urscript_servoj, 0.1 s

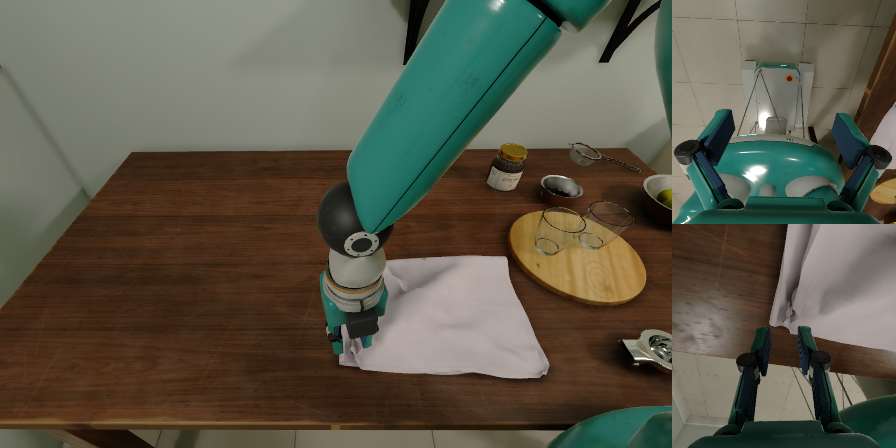R joints 27 17 130 -39 29 84, 342 -362 62, -1 0 -100, -97 -23 1, 28. L joints -37 36 91 -17 67 46, 437 -36 231, 0 0 -100, 0 -100 0, 96. Torso joints 503. Camera 357 -134 506, 1 -72 -69, -100 0 -1
servoj([0.4701, 0.3044, 2.2697, -0.6863, 0.5088, 1.4694]) # right
rq_move(180) # right
servoj([-0.6530, 0.6233, 1.5830, -0.2997, 1.1708, 0.8027]) # left
rq_move(0) # left
set_torso([0.503])

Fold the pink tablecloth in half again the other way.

servoj([0.4978, 0.2999, 2.2474, -0.6203, 0.5213, 1.4218]) # right
servoj([-0.6538, 0.6232, 1.5833, -0.2999, 1.1706, 0.8035]) # left
